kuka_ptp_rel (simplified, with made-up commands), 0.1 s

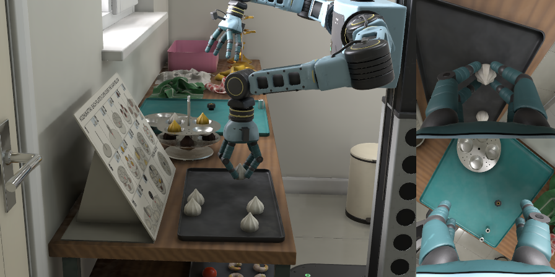R joints 96 82 -83 116 96 -81 90, 461 -313 221, 28 19 -94, 57 -82 0, 112, tips 18 -66 131, 19 66 131, -19 66 132, -19 -66 131. L joints 64 84 -80 114 -99 76 -133, 392 376 41, 1 0 -100, -96 -26 -1, 14, tips 19 15 130, 19 -15 130, -19 -16 130, -19 16 131. Torso joints 650. Base. Camera 400 1782 564, 5 -95 -30, -100 -5 1

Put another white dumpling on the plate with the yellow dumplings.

R: GRIP(111.2)
L: PTP_REL {A1 1.13, A2 -3.41, A3 0.95, A4 -0.34, A5 0.06, A6 2.51, A7 2.71}
L: GRIP(0.1)
